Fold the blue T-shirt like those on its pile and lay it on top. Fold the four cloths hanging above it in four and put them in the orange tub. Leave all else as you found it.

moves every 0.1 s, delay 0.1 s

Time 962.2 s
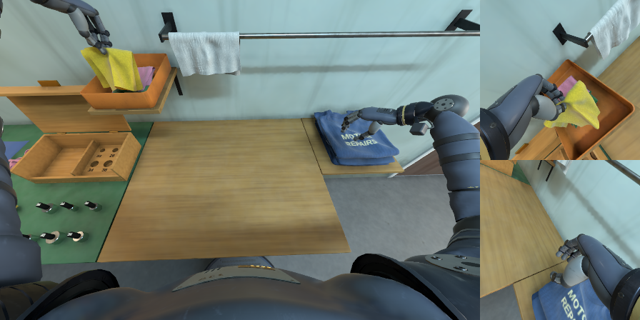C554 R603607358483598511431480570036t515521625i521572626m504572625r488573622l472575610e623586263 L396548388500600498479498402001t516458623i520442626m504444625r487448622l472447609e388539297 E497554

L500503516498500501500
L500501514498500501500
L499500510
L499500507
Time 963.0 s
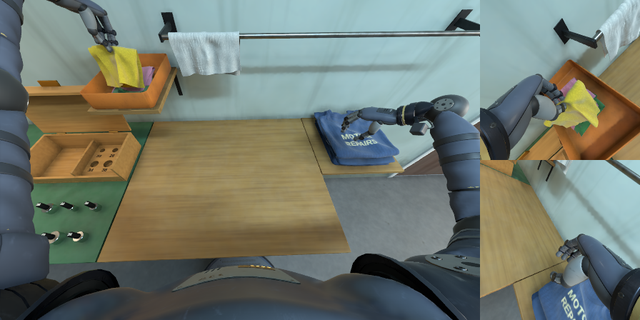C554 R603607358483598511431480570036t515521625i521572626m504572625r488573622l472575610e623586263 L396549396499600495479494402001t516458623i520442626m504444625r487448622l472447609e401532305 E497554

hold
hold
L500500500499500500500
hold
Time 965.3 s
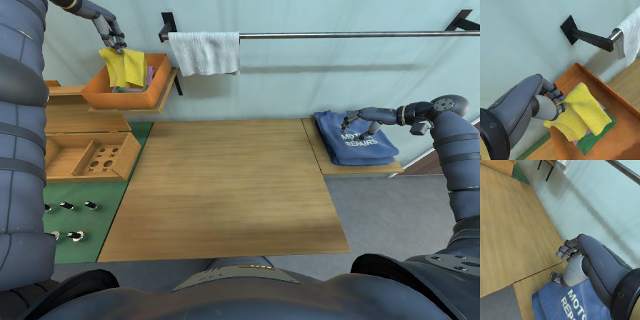C554 R603607358483598511431480570036t515521625i521572626m504572625r488573622l472575610e623586263 L397555405500600502486502401001t516458623i520442626m504444625r487448622l472447609e408531308 E497554

L500510510504498500500
L500510510504498500500
L500510510504499499500
L500510509504499499500
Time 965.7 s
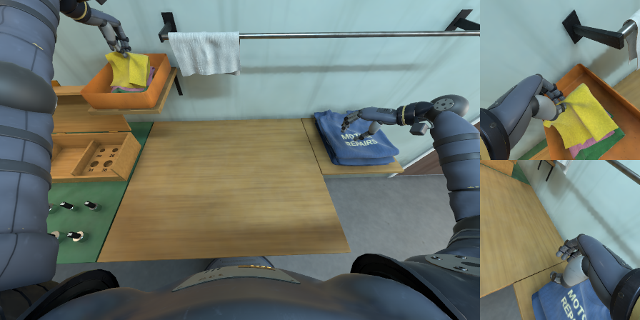C554 R603607358483598511431480570036t515521625i521572626m504572625r488573622l472575610e623586263 L397559410501600508489508401001t516458623i520442626m504444625r487448622l472447609e408535308 E497554

L500511509504499500500
L499511509504499500500
L499511508505500500500
L500512508505500500500
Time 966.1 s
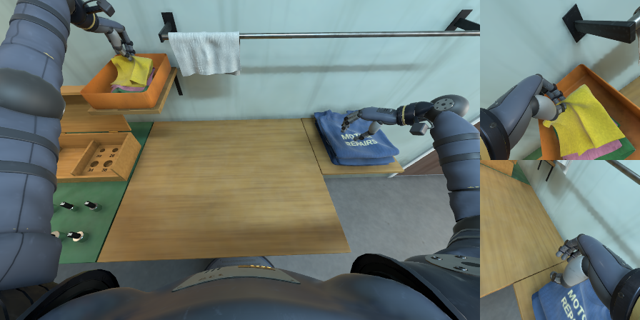C554 R603607358483598511431480570036t515521625i521572626m504572625r488573622l472575610e623586263 L397564414501599514490514401001t516458623i520442626m504444625r487448622l472447609e408538309 E497554

L499512507504500499500
L500512507503500499500
L500512505503500500500
L500510504503500500500
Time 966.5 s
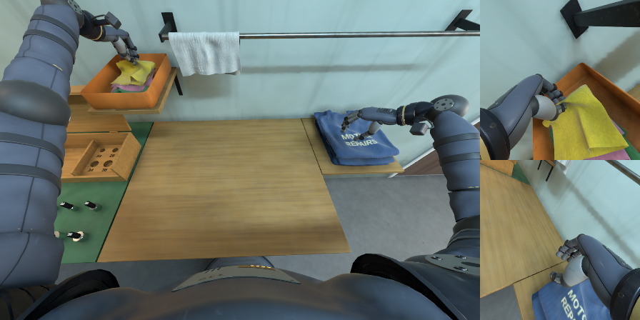C554 R603607358483598511431480570036t515521625i521572626m504572625r488573622l472575610e623586263 L397569418502598519490519402001t516458623i520442626m504444625r487448622l472447609e407543309 E497554

L499508502
L500505501
L500503500
hold
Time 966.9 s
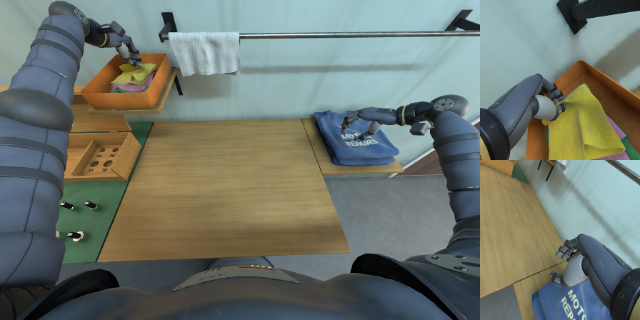C554 R603607358483598511431480570036t515521625i521572626m504572625r488573622l472575610e623586263 L397572418502598521490521403001t516458623i520442626m504444625r487448622l472447609e406546309 E497554

hold
hold
L499499501t501487495i500511496
L500498502t501492497i500508497m500502499r500499499l500498500
L501498502t500505500i500499499m500495500r500492499l500491500
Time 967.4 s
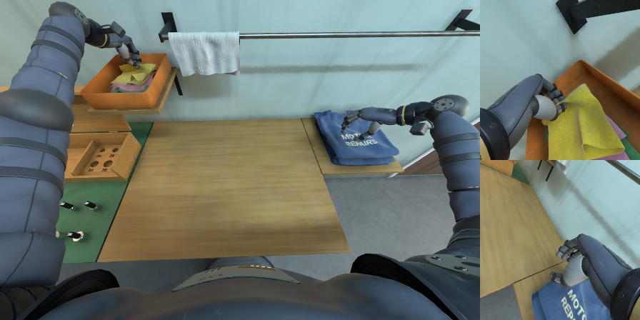C554 R603607358483598511431480570036t515521625i521572626m504572625r488573622l472575610e623586263 L396572419502598521490521403001t516458623i521442626m504444625r487448622l472447609e406546309 E497554

Lt499508501i500498499m500496500
L500499501t499517501i500488500m500487500r500485500l501487500
L500499502t500515501m500490500r500490500l500489500
Lt500510500i500492500r500492500l500491500
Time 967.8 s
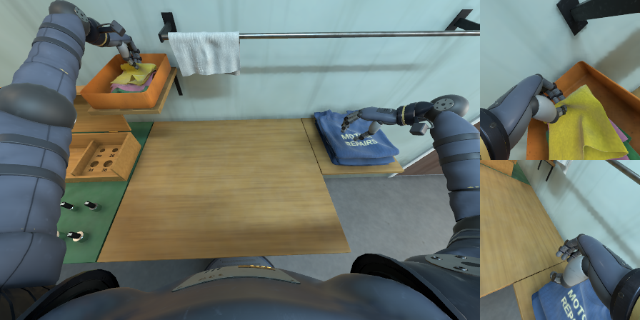C554 R603607358483598511431480570036t515521625i521572626m504572625r488573622l472575610e623586263 L397572419502598521490521403013t515467624i521438625m504438625r487439621l472437610e408544310 E497554

Lt500503500
Lr500498500
hold
hold
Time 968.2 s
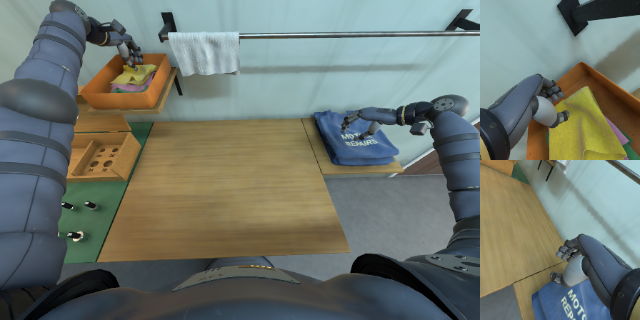C554 R603607358483598511431480570036t515521625i521572626m504572625r488573622l472575610e623586263 L397572420502598521490521403030t515476624i521431625m504431625r487430621l472428610e410543310 E497554

hold
L500494500501500500500t500501500i500499500m500499500r500499500l500499500
L500488499502500500500t500502500i500498500m500498500r500498500l500498500
L500482496
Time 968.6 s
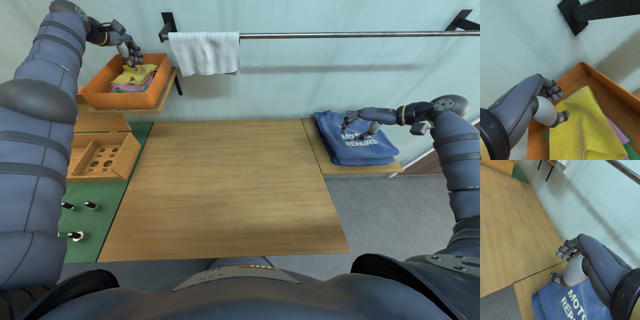C554 R603607358483598511431480570036t515521625i521572626m504572625r488573622l472575610e623586263 L397570420502597522490522403031t515476624i521430625m504430625r487430621l472428610e408543310 E497554

L499480492500500500500m500498500r500498500l500498500
L499479488499500500500e484494493
L499481484498500500500t500501500i500499500e480496491
L499484481497500500500
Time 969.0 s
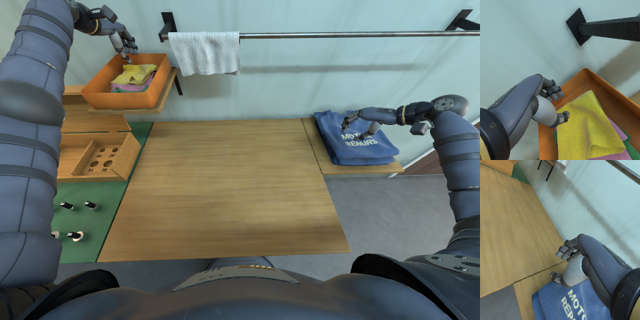C554 R603606358483598511432480570036t515521625i521572626m504572625r488573622l472575610e623586263 L396561416502598522490522403034t515478624i521429625m504428625r487427621l472426610e401541306 E497555

L500485480
L500487479
L501487478
L502488478
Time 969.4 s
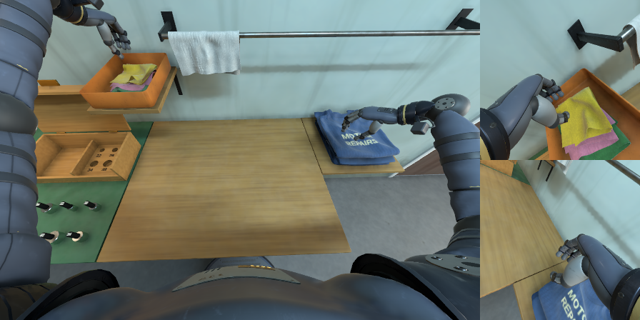C554 R603606358483598511431480570036t515521625i521572626m504572625r488573622l472575610e624586263 L397555407502598520490520403035t515478624i521428625m504428625r487427621l472426610e392543300 E497554

L503489477
L503490477
L503491477
L503493479
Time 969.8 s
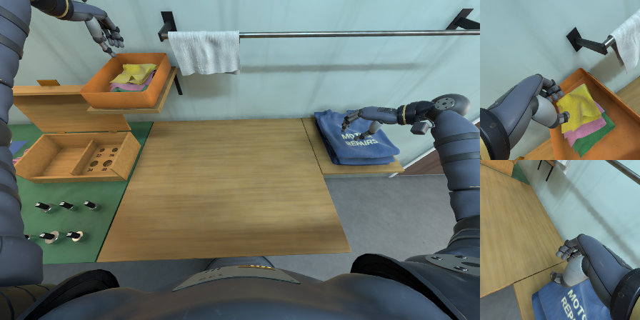C554 R603606358483598511431480570036t515521625i521572626m504572625r488573622l472575610e623586263 L398550397502598520490520403035t515478624i521428625m504428625r487427621l472426610e384545294 E497554

L503495482
L503497486
L502498490
hold
